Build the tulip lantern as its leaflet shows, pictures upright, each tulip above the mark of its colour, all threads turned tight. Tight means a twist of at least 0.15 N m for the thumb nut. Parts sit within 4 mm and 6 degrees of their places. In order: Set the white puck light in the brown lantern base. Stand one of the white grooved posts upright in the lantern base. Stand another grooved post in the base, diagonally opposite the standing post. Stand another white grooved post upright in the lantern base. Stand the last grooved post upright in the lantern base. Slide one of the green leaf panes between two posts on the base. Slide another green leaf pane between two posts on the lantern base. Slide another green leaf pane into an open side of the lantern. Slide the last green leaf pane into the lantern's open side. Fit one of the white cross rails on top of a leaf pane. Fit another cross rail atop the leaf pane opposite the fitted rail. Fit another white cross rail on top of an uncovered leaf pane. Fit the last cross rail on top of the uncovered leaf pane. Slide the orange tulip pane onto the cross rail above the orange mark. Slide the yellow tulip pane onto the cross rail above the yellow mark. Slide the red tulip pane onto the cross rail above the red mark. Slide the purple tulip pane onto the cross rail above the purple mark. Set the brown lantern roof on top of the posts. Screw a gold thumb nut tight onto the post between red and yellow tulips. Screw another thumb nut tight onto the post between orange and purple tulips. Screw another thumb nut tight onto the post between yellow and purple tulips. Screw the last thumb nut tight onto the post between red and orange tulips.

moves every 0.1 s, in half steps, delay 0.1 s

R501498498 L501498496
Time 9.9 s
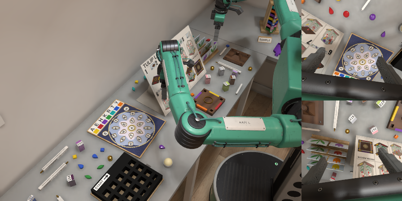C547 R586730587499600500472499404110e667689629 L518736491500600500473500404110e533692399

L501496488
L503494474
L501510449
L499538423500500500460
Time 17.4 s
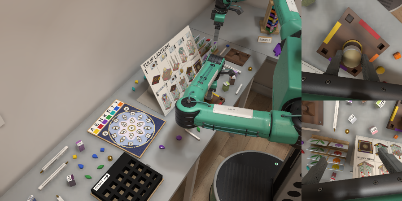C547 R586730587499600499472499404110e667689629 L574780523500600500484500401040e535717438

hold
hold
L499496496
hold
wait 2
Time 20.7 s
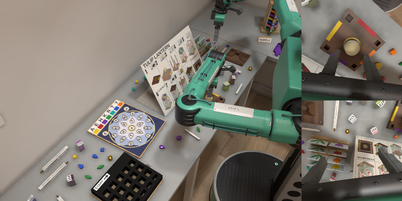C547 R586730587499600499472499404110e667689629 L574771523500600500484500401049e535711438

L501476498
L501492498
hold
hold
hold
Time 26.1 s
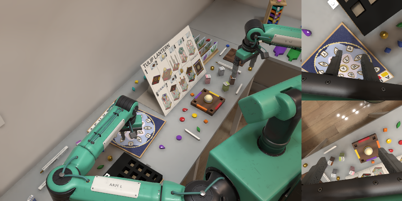C547 R604730512499600500420499440110e695689497 L469768446500600508400500496040e435710354

L381510467504534501500e495498431
L381508467504534501500
L379508466504534501500
L381510467504534501500
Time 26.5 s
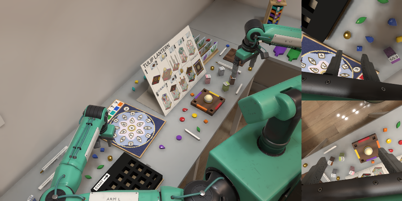C547 R604730512499600500420499440110e694689497 L442770439503599510402500522040e434710340

L381510467504532501500
L379508466502530501500e501500480
L381506467502528499500
L381504467502526501500
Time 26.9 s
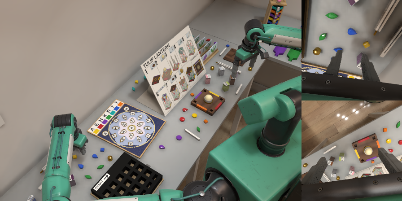C547 R604730512499600500420499440110e694690497 L416773432507599512410501543040e435711335

L388504469502522501500
L398504471502520501500
L425502478502514501500e498498524
L458500487501508502500e499496518
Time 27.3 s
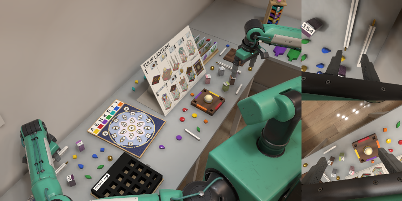C547 R604730512499600500420499440110e694690497 L394774426509599512417501556040e434712338

Re498490501 L483496495
hold
hold
L502496501500500500500
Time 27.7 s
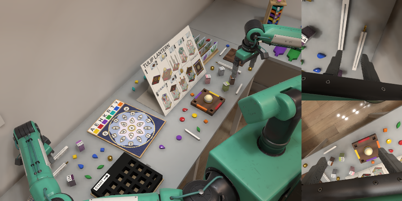C547 R604730512499600500420499440110e695689497 L391774426508599513418500557040e434713338

hold
L502500501501500498481
L503508511508500494500
L504520526518500488500e500510515
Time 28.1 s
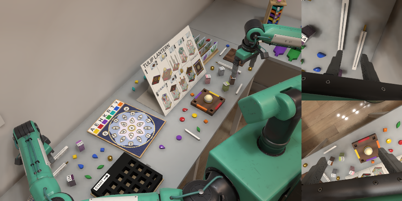C547 R604730512499600500420499440110e694689497 L391775427511598515418500557021e434714339

L504536547532500479500
L505548559542498474500
L505556545533498478500
L504554524520500489500
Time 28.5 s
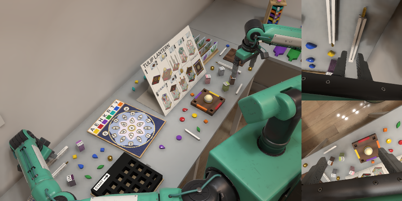C547 R604730512499600500420499440110e695689497 L392785437527589537418501557021e435722344

L504540509509500496500
L502526501
L502514501
L502506501500500500479
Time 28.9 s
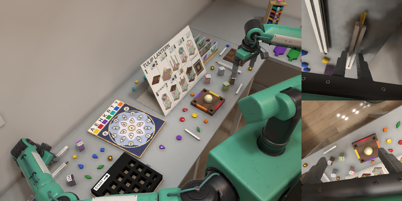C547 R604730512499600500420499440110e695689497 L392792439528587541418500557021e436726345

L501502498
hold
hold
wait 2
L508484494
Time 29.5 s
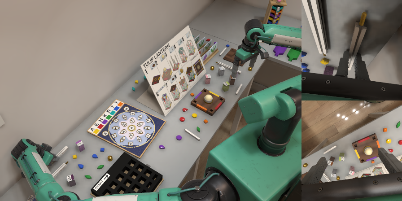C547 R604730512499600500420499440110e695689497 L392792439529587541418500557013e436727346

L515466491
L520440489499504502500
L526422486497510503500e492462481
L539412485492520506500
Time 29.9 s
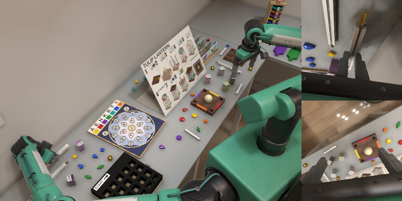C547 R604729512499600500420499440110e695689497 L396781436529588539420500560013e435721340

L555408486488530507500
L578412485487538511500
L597420486486544515500
Re498498501 L611430488485550519500e499464496
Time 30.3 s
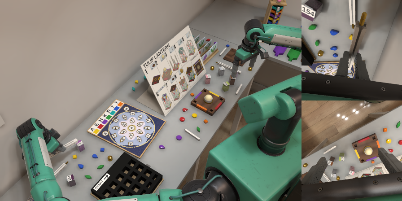C547 R604730512499600500420499440110e694689497 L412763433528593523439499579013e435713335

L617440494484552521500e498466506
L620448500488556522500e498474516
L620454507490558524500e498476531
L621460513493560527500e499474545
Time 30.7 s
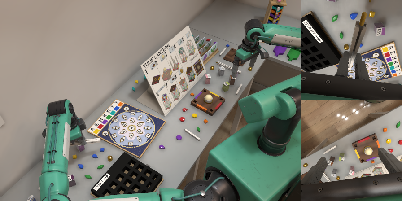C547 R604730512499600500420499440110e695688497 L437751433516599505475499597013e434706337

L621466521495562528500
L619468529499562529500
L617472535503562530500
L615476541507564529500
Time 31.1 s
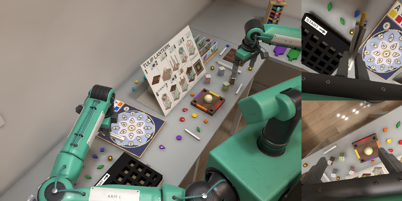C547 R604730512499600500420499440110e694689497 L463745439493600501522500598013e435701351

L612480548511564528500e513474586
L610484556516564527500e516474587
L608486561519562523500e522480589
L606490567521562522500e523488585
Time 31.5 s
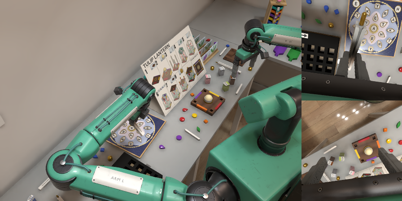C547 R604730512499600500420499440110e694689497 L487741451477595519565500576013e438696370

L605492573524564521500
L606496577526562517500
L606500584528562513500
L605504589529562510500
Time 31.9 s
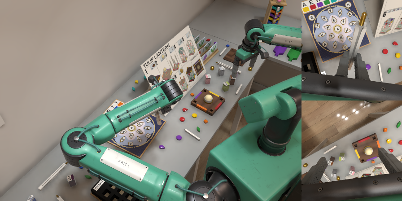C547 R604730512499600500420499440110e694689497 L511740468480586547593501538013e446696388

L601508595531562506500
L597514596531560502500
L594518597530560497500e524544543
L590526600530556495500
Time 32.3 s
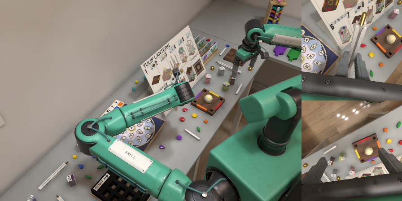C547 R604730512499600500420499440110e694688497 L533743489505573568600500492013e452703401

L583534600529554493500
L575546600525550492500
L564554595523546490500
L552570580520542489500
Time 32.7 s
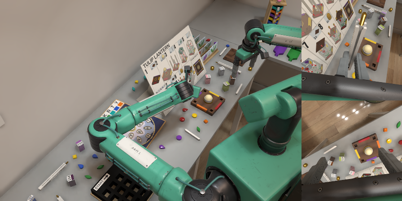C547 R604730512499600500420499440110e694688497 L551753511536559573589500455013e460715411

L536578561517534490500
L517564538512524493500e526514526
L502544515508514494500e516484519
L495520505
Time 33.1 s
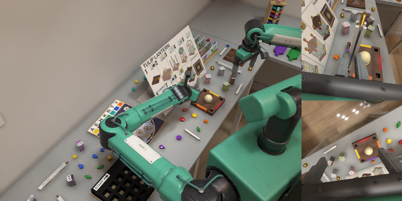C547 R604730512499600500420499440110e694688497 L557766521553550569579501439013e465719415

L496506499
hold
hold
hold
L501502496
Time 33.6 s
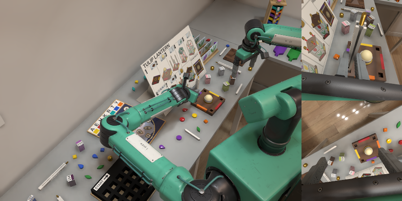C547 R604730512499600500420499440110e694689497 L557768521554549569579500438013e466717416

L502506494e506484508
L502508492499502498500e506482508
L502508494e505488505
L501510496e503496503
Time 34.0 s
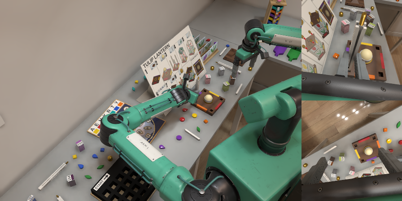C547 R604730512499600500420499440110e694688497 L557770520555549568578499438013e466716417

L501510496e503500503
L499508496
L499508496
L501510496
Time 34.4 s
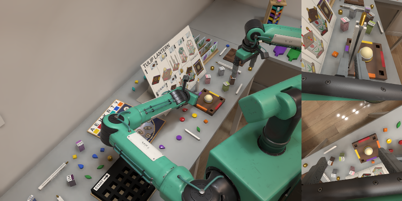C547 R604730512499600500420499440110e694689497 L557772520555549568578499438013e467717417

L501510496
L501508496
L501508496
hold
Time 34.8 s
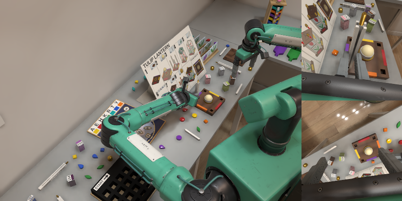C547 R604730512499600500420499440110e694689497 L557774520555549568578499438013e467719417

L501502498500500500514
hold
hold
L499496496
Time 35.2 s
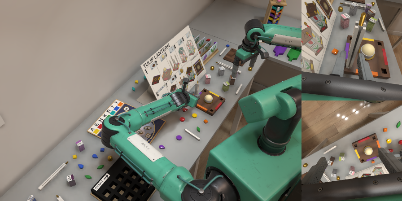C547 R604730512499600500420499440110e694689497 L557775520555549568578499438027e467719417

hold
hold
hold
hold
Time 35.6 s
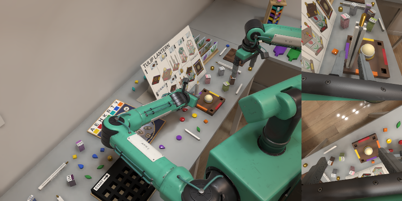C547 R604730512499600500420499440110e694689497 L557775520555549568578499438027e467719417

hold
hold
hold
hold
